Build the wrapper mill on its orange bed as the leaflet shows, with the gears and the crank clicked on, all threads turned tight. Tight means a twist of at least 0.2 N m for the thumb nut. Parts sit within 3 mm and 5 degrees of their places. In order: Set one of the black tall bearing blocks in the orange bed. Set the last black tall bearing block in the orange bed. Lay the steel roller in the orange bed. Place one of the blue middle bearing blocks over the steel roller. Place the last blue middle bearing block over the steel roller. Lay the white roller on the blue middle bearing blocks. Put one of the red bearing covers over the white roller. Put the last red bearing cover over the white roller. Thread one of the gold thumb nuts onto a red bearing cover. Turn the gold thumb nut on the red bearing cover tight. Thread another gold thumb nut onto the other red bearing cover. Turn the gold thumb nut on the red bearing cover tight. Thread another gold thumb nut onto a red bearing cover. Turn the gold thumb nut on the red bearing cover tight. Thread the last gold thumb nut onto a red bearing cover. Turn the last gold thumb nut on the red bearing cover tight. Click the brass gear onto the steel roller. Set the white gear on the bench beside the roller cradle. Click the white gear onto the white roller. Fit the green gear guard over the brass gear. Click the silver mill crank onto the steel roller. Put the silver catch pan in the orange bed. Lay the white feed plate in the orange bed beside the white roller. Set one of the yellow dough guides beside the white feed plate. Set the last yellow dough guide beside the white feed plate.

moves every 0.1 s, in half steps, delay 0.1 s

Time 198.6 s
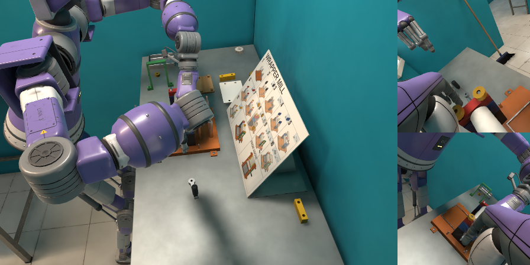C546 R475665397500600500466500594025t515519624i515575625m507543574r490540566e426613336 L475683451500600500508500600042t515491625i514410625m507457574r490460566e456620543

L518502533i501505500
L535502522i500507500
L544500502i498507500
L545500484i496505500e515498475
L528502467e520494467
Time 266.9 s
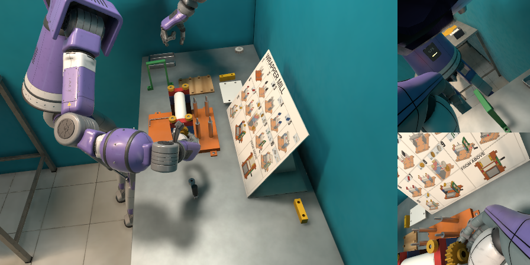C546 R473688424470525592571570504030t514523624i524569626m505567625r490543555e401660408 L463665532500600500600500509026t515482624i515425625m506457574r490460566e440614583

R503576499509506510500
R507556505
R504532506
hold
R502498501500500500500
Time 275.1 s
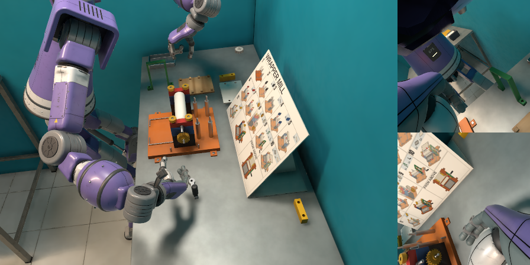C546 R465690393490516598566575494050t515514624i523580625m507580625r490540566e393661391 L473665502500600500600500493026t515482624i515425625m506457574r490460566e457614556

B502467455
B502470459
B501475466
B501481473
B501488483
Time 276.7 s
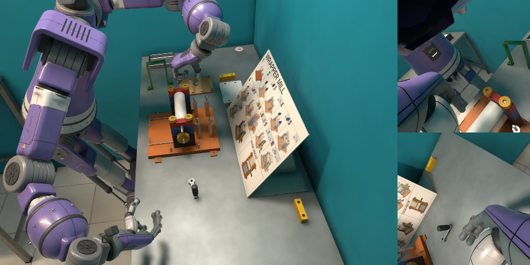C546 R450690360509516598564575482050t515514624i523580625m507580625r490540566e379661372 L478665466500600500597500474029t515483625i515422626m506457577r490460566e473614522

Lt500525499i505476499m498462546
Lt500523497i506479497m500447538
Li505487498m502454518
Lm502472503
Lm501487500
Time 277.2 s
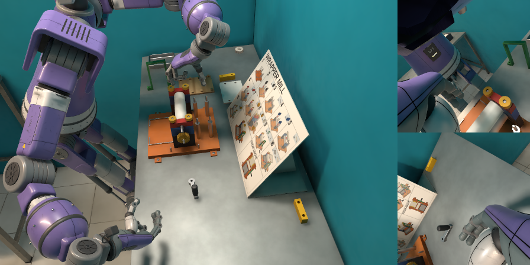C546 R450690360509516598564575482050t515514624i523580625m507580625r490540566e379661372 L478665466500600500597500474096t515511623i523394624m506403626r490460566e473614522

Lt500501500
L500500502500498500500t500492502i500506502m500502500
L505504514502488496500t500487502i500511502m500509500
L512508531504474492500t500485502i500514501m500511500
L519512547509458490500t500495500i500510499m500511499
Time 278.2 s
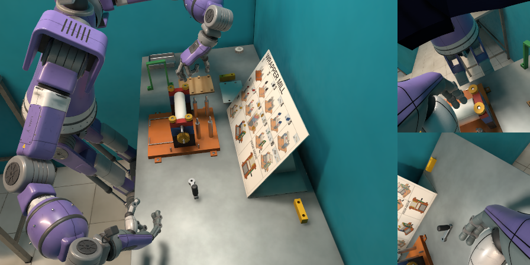C546 R450690360509516598564574482050t515514624i523580625m507580625r490540566e379661372 L486669486511598515593485533065t515492625i524412625m506411625r490460566e470612546

L530518568511440489500i500499500e478498569
L530516566509440488500e474496565
L530520568509438490500t500501500e472498562
L530520568509438490500e470498558
L532520568508438492500e471500554
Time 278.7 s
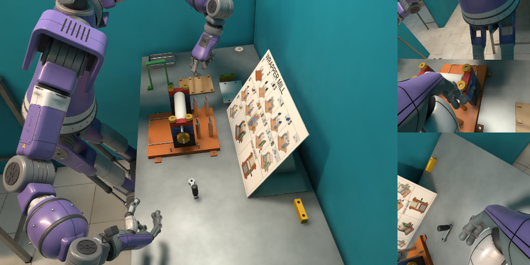C546 R450690360509516598564575482050t515514624i523580625m507580625r490540566e379661372 L494675504507595529560472575069t515495624i524411625m506411625r490460566e463612563

L532518568506438492500e469498552
L532522570506438492500e469502548
L534520572506438492500e467500544
L534522572506438492500e470500538
L532522570504440492500
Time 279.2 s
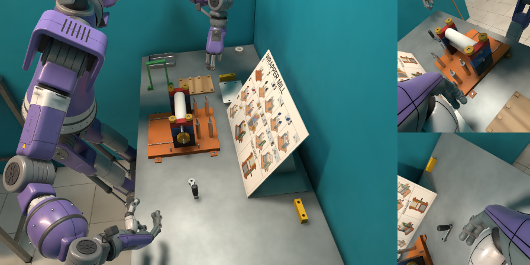C546 R450690360509516598564574482050t515514624i523580625m507580625r490540566e379661372 L502680523495593535508465593069t515495624i524411625m506411625r490460566e456612575

L532522572504438492500
L534522574502438492500
L534522574503438490500
L534522576503436490500
L534522576501438490500e477500523
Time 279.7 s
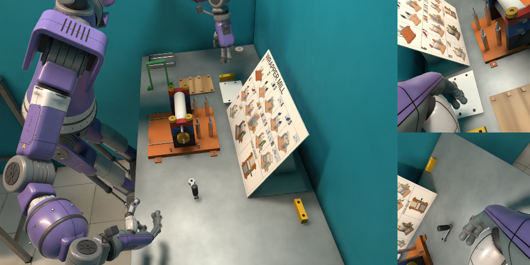C546 R450690360509516598564575482050t515514624i523580625m507580625r490540566e379661372 L510685542482593531454464581069t515495624i524411625m506411625r490460566e448614583

L534524576501440490500
L535524580501438488500
L535524582499436488500
L533526584499438486500
L533526582499440486500
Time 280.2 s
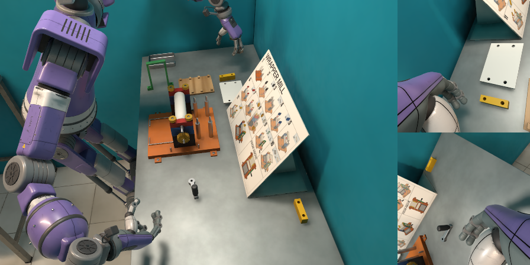C546 R450690360509516598564575482050t515514624i523580625m507580625r490540566e379661372 L518691560477595520418470549069t515495624i524411625m506411625r490460566e444615587

L533528584497440484500e490508507
L535528586497440482500
L535530588497440480500
L535532590497440478500
L535534590497442478500
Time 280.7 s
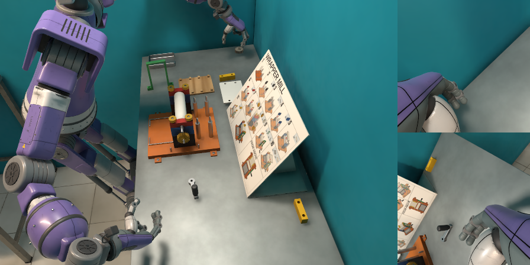C546 R450690360509516598564575482050t515514624i523580625m507580625r490540566e379661372 L528700585486599505401487493069t515495624i524411625m506411625r490460566e442620588

L533532586497444478500
L528528570497452482500
L523520553497464484500
L514510529499482490500
hold
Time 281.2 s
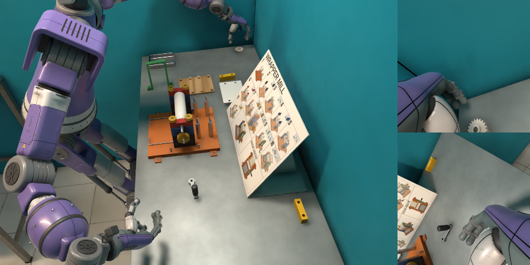C546 R450690360509516598564575482050t515514624i523580625m507580625r490540566e379661372 L535705600499600499409499459069t515495624i524411625m506411625r490460566e444626585

L502500500502498500500
Le504492496
hold
hold
L500518500t500497500i500502500m500502500
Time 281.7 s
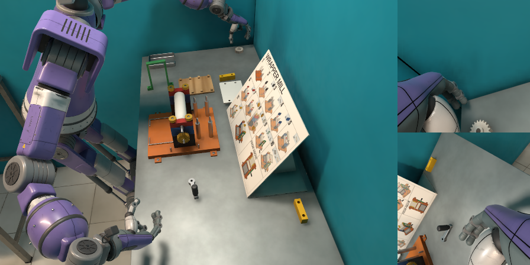C546 R450690360509516598564575482050t515514624i523580625m507580625r490540566e379661372 L535705601500600500410500457069t515495624i524411625m506411625r490460566e445626585

L502534502t500495500i500505500m500505500
L502546504500502500500t500495500i500505500
L502544504t500495500i500505500m500505500
L500544502t500495500i500505500m500505500
L502534500t500496500i500505500m500505500
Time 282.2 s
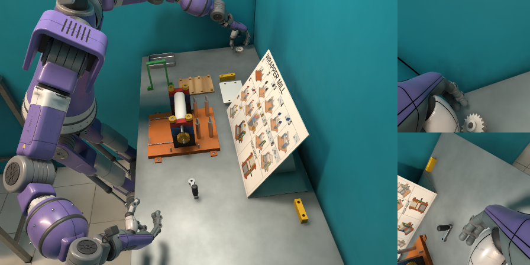C546 R450690360509516598564575482050t515514624i523580625m507580625r490540566e379661372 L535716601500600500409500458055t515488624i524418625m506418625r490460566e448633580

L502524500t500496500i500505500m500505500
L500516500t500496500i500505500m500505500
Lt500496500i500505500m500505500
Lt500496500i500505500m500505500
Lt500496500i500505500m500505500
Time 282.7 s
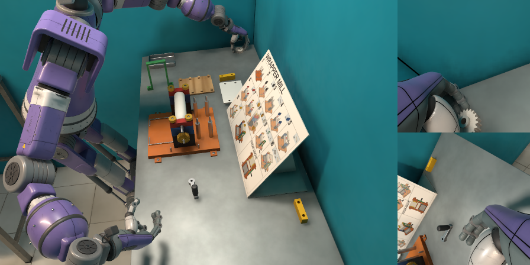C546 R450690360509516598564575482050t515514624i523580625m507580625r490540566e379661372 L536719601500600500409500458043t515483624i524425625m506425625r490460566e449636578

Lt500496500i500505500m500505500
Lt500496500i500505500m500505500
Lt500496500i500505500m500505500
Lt500501500i500500499m500502500
L500502500t501483497i499508498m500506498r500500499
Lt503466489i498516495m500514494r500500497
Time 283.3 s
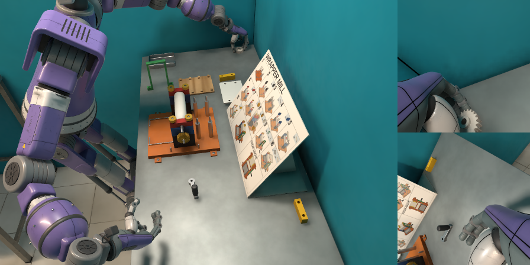C546 R450690360509516598564575482050t515514624i523580625m507580625r490540566e379661372 L536719601500600500409500458034t515481625i524431626m506432626r490460566e449636578

Lt505455481i497522493m499519491
Lm499520491r500500497
Li497524492m499521491r500500497
L500498500
L498482500r500500497
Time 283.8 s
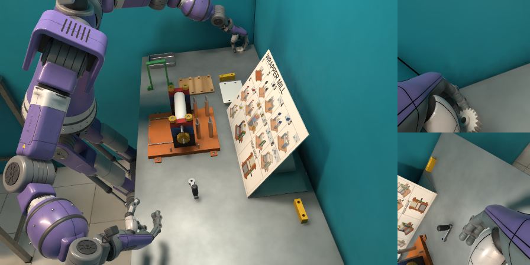C546 R450690360509516598564575482050t515514624i523580625m507580625r490540566e379661372 L536719601500600500409500458030t516477624i524431625m504433625r490460561e449636578

L494466494500504502500
L483460475499516510500t504458481i497525491r500499497
L469466454499528518500e480456531
L454476435499540524500e480462529
L443486420500548530500r500499498e483470521
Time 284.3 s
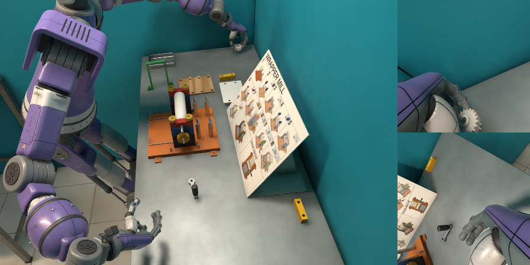C546 R450690360509516598564575482050t515514624i523580625m507580625r490540566e379661372 L532712597494600501405494468030t515477624i525431625m504433625r490459558e445629584

L439492414498554532500e487478513
L437494414498556530500
L437496416496558528500m502522490r500499500
L437496418496558526500
L435498420495560524500
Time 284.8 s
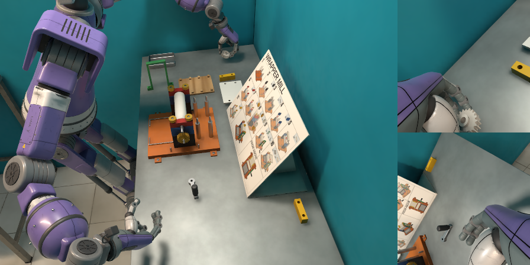C546 R450690360509516598564575482050t515514624i523580625m507580625r490540566e379661372 L514710574469595510407468518029t515476624i526432625m505433625r490457556e441623588

L436498424493560522500
L436498428491560519500e502496500
L434498428489562517500
L438498432489560515500
L436500434489560513500
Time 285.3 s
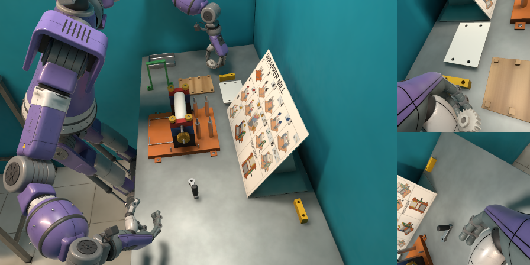C546 R450690360509516598564575482050t515514624i523580625m507580625r490540566e379661372 L497709556463590523436457564029t515476624i527432625m505432625r490457556e441623589

L436500436487562511500
L439500442485560509500e504504496
L439500444485560509500e506504494
L439500446486560507500e506506492
L441500448484560505500e504510494
